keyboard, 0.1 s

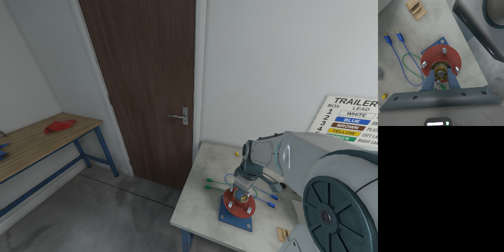R 213 519 323, -1 100 0, -74 0 -67, 29. Base. Camera 668, 0 53 85, 100 0 0

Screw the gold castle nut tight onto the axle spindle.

> e9 x29
